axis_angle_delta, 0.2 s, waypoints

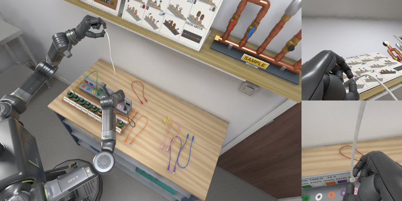R 567 188 1084, -11 60 -79, 99 10 -7, 6, tips 18 32 106, 18 62 108, 6 43 74, -10 40 66, -21 39 59. L 586 235 1536, 94 -29 -17, -16 4 -99, 0, tips 18 -35 107, 19 -55 108, 6 -45 63, -10 -43 55, -22 -42 51. Base. Camera 347 -457 2035, 36 43 -83, 85 -51 10

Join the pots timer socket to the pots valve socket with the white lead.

right position: 0.0 -0.1 0.0; rotation: 0.17 -0.76 -0.63 0.1; gripper: 0.2; thumb: 0.0 0.2 0.0; index: 0.0 -0.5 0.0; middle: 0.0 0.0 0.0; little: 0.0 0.0 0.0
left position: 0.0 0.0 0.0; gripper: 0.0; thumb: 0.1 -1.2 -0.6; index: 0.3 1.3 -0.8; middle: 0.0 0.0 0.0; ring: 0.0 0.1 0.0; little: 0.0 0.0 0.0
base: 0.0 0.0 0.0
